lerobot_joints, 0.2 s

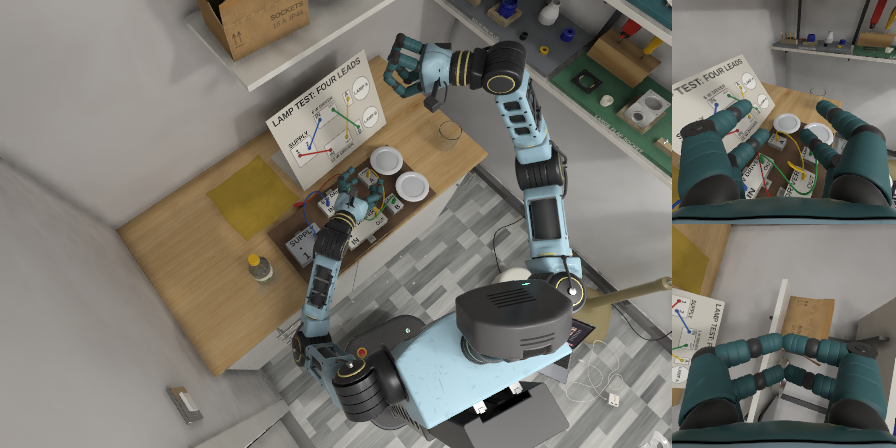R joints 100 24 -41 76 81 -72 -1, 580 -44 660, 64 71 -30, 14 29 95, 0, tips 19 -7 109, 19 6 108, -19 7 109, -19 -7 108. L joints 23 16 -23 124 40 -61 83, 518 0 324, 65 -72 -25, -75 -66 -3, 66, tips 19 41 131, 19 -41 131, -19 -25 131, -19 26 131. Torso joints 824. Base. Camera 116 270 1260, 32 -15 -94, -42 -91 0
{"right_j1.pos": 100.5, "right_j2.pos": 24.2, "right_j3.pos": -40.9, "right_j4.pos": 75.6, "right_j5.pos": 80.6, "right_j6.pos": -72.0, "right_j7.pos": -1.2, "right_grip.pos": 0, "right_thumb_x.pos": 18.6, "right_thumb_y.pos": -7.2, "right_thumb_z.pos": 109.5, "right_index_x.pos": 18.6, "right_index_y.pos": 5.8, "right_index_z.pos": 108.1, "right_middle_x.pos": -18.6, "right_middle_y.pos": 6.7, "right_middle_z.pos": 108.7, "right_ring_x.pos": -18.6, "right_ring_y.pos": -6.6, "right_ring_z.pos": 108.3, "left_j1.pos": 23.5, "left_j2.pos": 15.6, "left_j3.pos": -23.4, "left_j4.pos": 123.7, "left_j5.pos": 40.3, "left_j6.pos": -60.7, "left_j7.pos": 83.5, "left_grip.pos": 59, "left_thumb_x.pos": 18.6, "left_thumb_y.pos": 41.1, "left_thumb_z.pos": 130.6, "left_index_x.pos": 18.6, "left_index_y.pos": -41.1, "left_index_z.pos": 131.0, "left_middle_x.pos": -18.6, "left_middle_y.pos": -25.2, "left_middle_z.pos": 130.9, "left_ring_x.pos": -18.6, "left_ring_y.pos": 25.5, "left_ring_z.pos": 131.2, "t1.pos": 824.2, "forward.pos": 0.0, "left.pos": 0.0, "turn_left.pos": 0.0}

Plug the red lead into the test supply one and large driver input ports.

{"right_j1.pos": 100.5, "right_j2.pos": 24.2, "right_j3.pos": -41.0, "right_j4.pos": 75.6, "right_j5.pos": 80.6, "right_j6.pos": -72.0, "right_j7.pos": -1.2, "right_grip.pos": 0, "right_thumb_x.pos": 18.6, "right_thumb_y.pos": -6.0, "right_thumb_z.pos": 108.4, "right_index_x.pos": 18.6, "right_index_y.pos": 4.3, "right_index_z.pos": 107.1, "right_middle_x.pos": -18.6, "right_middle_y.pos": 5.4, "right_middle_z.pos": 107.7, "right_ring_x.pos": -18.6, "right_ring_y.pos": -5.2, "right_ring_z.pos": 106.7, "left_j1.pos": 23.5, "left_j2.pos": 15.7, "left_j3.pos": -23.4, "left_j4.pos": 123.8, "left_j5.pos": 40.3, "left_j6.pos": -60.7, "left_j7.pos": 83.5, "left_grip.pos": 59, "left_thumb_x.pos": 18.6, "left_thumb_y.pos": 40.6, "left_thumb_z.pos": 130.4, "left_index_x.pos": 18.6, "left_index_y.pos": -41.0, "left_index_z.pos": 130.7, "left_middle_x.pos": -18.6, "left_middle_y.pos": -25.8, "left_middle_z.pos": 130.2, "left_ring_x.pos": -18.6, "left_ring_y.pos": 25.3, "left_ring_z.pos": 130.6, "t1.pos": 824.2, "forward.pos": 33.7, "left.pos": -8.9, "turn_left.pos": 1.7}
